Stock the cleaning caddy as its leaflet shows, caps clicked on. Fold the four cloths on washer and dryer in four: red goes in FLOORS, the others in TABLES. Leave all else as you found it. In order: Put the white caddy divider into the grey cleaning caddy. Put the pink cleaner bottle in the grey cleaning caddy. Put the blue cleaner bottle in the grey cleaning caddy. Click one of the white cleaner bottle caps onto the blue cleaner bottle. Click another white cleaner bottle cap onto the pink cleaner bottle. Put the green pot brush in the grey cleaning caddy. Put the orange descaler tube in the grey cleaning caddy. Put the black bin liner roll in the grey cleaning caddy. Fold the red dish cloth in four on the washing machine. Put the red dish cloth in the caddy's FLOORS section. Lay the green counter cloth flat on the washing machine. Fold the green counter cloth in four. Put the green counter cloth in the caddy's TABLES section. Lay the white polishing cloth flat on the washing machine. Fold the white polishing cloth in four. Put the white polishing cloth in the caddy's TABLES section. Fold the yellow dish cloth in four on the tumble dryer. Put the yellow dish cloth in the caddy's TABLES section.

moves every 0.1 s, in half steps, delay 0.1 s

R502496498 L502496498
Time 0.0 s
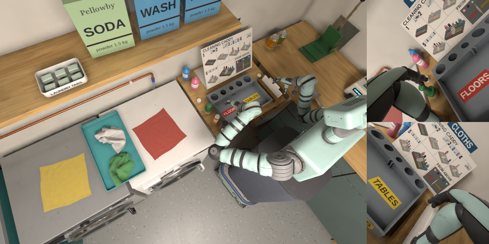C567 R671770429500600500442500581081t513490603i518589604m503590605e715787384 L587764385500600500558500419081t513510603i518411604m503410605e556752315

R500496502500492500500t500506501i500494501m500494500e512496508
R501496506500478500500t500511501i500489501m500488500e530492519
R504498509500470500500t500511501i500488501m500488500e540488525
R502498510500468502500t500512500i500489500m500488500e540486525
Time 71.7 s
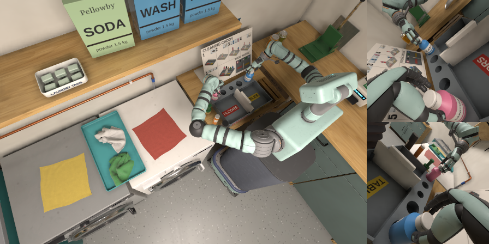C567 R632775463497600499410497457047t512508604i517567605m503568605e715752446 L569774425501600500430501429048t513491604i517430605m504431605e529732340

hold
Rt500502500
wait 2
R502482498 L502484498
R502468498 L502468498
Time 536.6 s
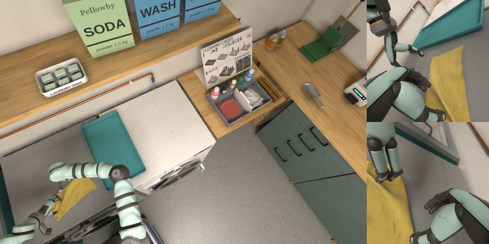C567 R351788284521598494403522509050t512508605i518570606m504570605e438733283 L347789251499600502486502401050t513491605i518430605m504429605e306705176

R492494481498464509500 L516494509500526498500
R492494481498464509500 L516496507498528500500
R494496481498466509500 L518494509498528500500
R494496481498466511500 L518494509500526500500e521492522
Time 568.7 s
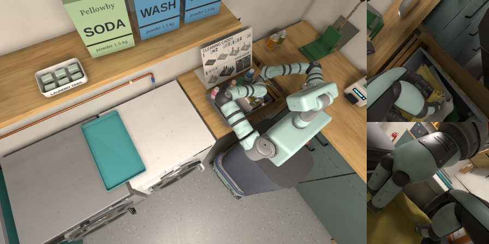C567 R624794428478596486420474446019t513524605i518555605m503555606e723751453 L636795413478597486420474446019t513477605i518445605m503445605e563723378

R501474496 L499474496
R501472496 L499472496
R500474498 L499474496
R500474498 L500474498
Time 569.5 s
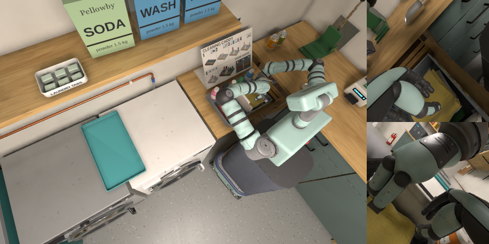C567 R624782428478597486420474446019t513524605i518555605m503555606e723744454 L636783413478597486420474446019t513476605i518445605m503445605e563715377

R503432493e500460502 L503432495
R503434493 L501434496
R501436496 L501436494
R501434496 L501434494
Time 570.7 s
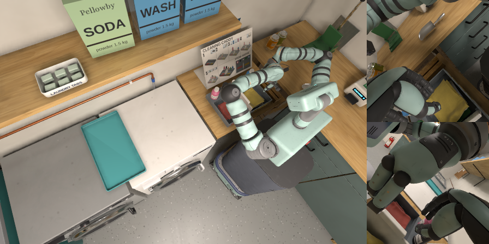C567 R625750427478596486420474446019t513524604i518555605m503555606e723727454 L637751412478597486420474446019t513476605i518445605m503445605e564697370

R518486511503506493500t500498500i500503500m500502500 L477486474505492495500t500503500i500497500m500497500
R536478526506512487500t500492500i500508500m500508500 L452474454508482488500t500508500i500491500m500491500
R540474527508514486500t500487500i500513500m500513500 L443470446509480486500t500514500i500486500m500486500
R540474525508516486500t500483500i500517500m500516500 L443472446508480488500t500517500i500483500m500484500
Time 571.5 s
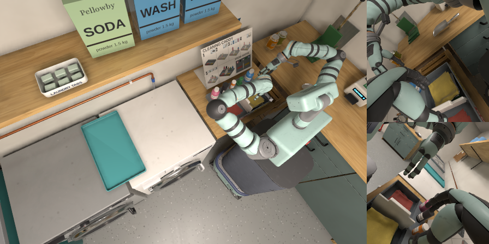C567 R638744435488599495409487462065t512501605i518579606m503578606e734717447 L620745398491599492434488426067t513500605i518420606m503421606e545693346

R531488500501526496500 L434492456504472499500i500496499
R531488500499526494500 L432492456504472499500
R531488502499524494500 L434492456502472500500t500501500
R531488502501524494500t500499500 L435492458502472500500
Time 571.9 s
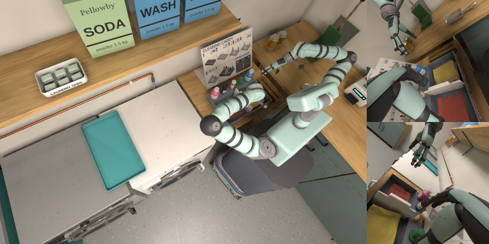C567 R645743436491600497402490480081t512491603i518589604m503590605e743712439 L605743389495600494451492413081t513510603i518413605m503411606e537694326

R531488502501526496500 L435492458504472499500m500499500
R531490502501524496500 L439492459504472499500
R525492501501520496500 L451492467502478500500e483548444
R518492500499514496500 L462494475500484500500e469582486
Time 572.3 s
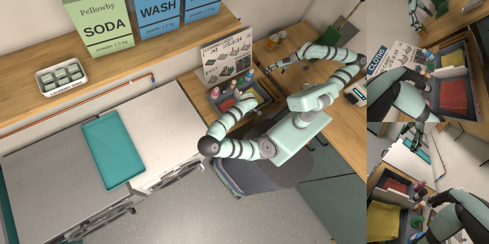C567 R652741437494600498400494499081t512489603i518589604m503590605e749707430 L591742380497600496470495405081t513511603i518411604m503410606e535697305

R515494503499512496500 L466496480500486500500e469586496
R515494503500514498500 L464496481502484500500e480574492
R523490502502518498500 L455494470504480499500e492564467
R530490498501522496500 L445492460504476499500e511534429
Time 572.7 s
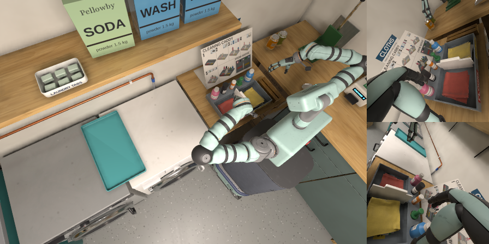C567 R655740438496600499401496511081t512490603i518589604m503590605e752704425 L582742375499600497482496402081t513511603i518411604m503410606e530714301

R528490497501520496500 L450492461502478500500e524500416
R522490500501514496500 L462494471502482500500
R517494503499512496500 L467496478502484500500e536474434
R515496503500512498500e506500489 L470496481502486500500e531486449
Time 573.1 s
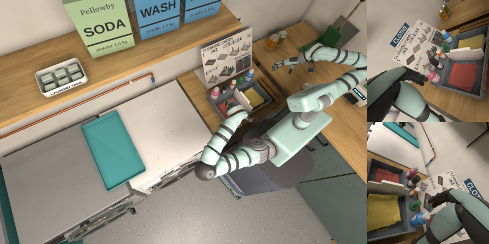C567 R661738438499600500403499524081t512490603i518589604m503590605e755702418 L572740368500600499499499400081t513511603i518411604m503410606e534716284

R511496502 L482496489e517496472
Le504500491
R502496498500502500500
hold
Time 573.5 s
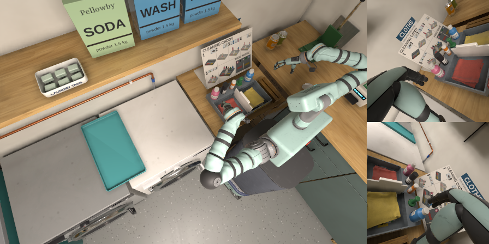C567 R663738439499600500404499530081t512490603i518589604m503590605e756702416 L568740366500600500505500400081t513511603i518411604m503410606e538714277

R502498498 L501498496
hold
hold
hold
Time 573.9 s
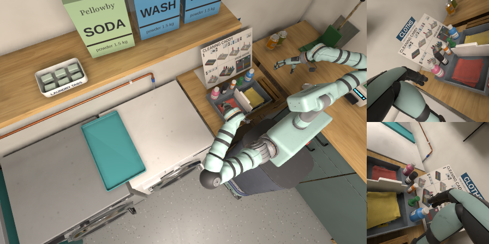C567 R663738439499600500405499530081t512490603i518589604m503590605e756702416 L568740365500600500505500400081t513511603i518411604m503410606e538715277

hold
hold
R504498499 L502498500
hold
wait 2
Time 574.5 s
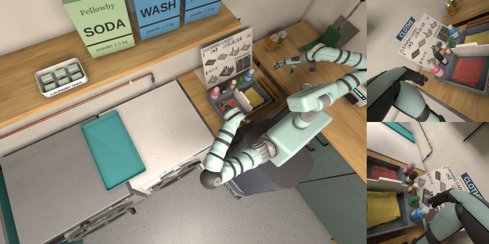C567 R663738439499600500405499530081t512490603i518589604m503590605e757702416 L568740366500600500505500400081t513511603i518411604m503410606e538714277

hold
hold
hold
hold
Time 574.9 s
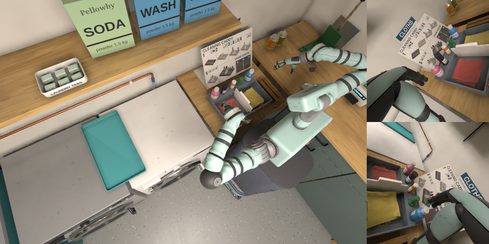C567 R663738439499600500405499530081t512490603i518589604m503590605e757702416 L568740366500600500505500400081t513511603i518411604m503410606e538714277

hold
hold
hold
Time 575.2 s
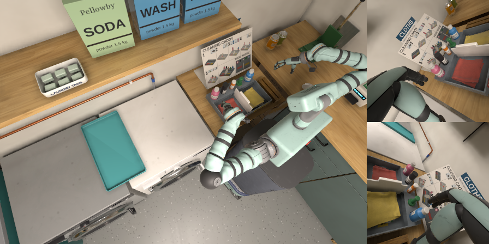C567 R663738439499600500405499530081t512490603i518589604m503590605e757702416 L568740366500600500505500400081t513511603i518411604m503410606e538714277

hold
hold
hold
hold
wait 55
done
